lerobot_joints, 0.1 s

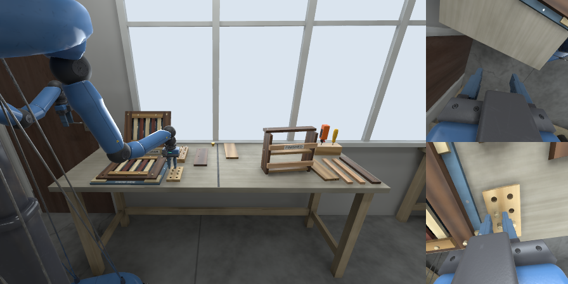R joints 44 10 86 0 -96 -31, 381 -510 52, 0 0 -100, -23 -97 0, 24. L joints -10 46 71 0 -113 -80, 671 113 291, 6 -1 -100, -100 -1 -6, 63. Torso joints 806. Base. Camera -696 -516 648, 90 -21 -38, -23 -97 0
{"right_j1.pos": 44.2, "right_j2.pos": 10.3, "right_j3.pos": 85.7, "right_j4.pos": -0.2, "right_j5.pos": -96.0, "right_j6.pos": -30.9, "right_grip.pos": 26, "left_j1.pos": -9.8, "left_j2.pos": 46.0, "left_j3.pos": 70.7, "left_j4.pos": 0.1, "left_j5.pos": -113.4, "left_j6.pos": -79.9, "left_grip.pos": 67, "t1.pos": 805.9, "forward.pos": 0.0, "left.pos": 0.0, "turn_left.pos": 0.0}

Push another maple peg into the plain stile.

{"right_j1.pos": 44.2, "right_j2.pos": 10.3, "right_j3.pos": 83.9, "right_j4.pos": -0.2, "right_j5.pos": -94.1, "right_j6.pos": -30.8, "right_grip.pos": 26, "left_j1.pos": -9.8, "left_j2.pos": 46.0, "left_j3.pos": 70.8, "left_j4.pos": 0.1, "left_j5.pos": -113.4, "left_j6.pos": -79.9, "left_grip.pos": 67, "t1.pos": 806.0, "forward.pos": 0.0, "left.pos": -0.1, "turn_left.pos": 0.0}
